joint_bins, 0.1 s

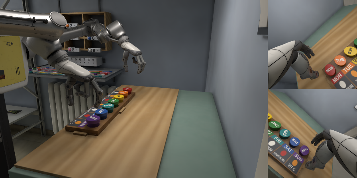R joints 92 59 -77 113 -113 70 -111, 583 -89 978, 1 0 -100, 98 20 1, 73, tips 12 8 134, 25 97 136, 7 97 136, -11 44 71. L joints 77 90 -74 127 68 -57 57, 611 336 1012, 0 0 -100, -99 13 0, 58, tips 13 -14 134, 26 -88 136, 6 -88 135, -11 -43 71. Torso joints 643. Base. Camera 948 -630 1208, -31 91 -28, 95 32 0

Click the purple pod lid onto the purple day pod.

130 130 130 126 132 128 123 173 128 128 128 128 128 128 128 127 128 128 128 128 128 128 128 128 128 128 128 142 128 128 128 128 128 128 128 128 128 128 128 128 128 128 128 128
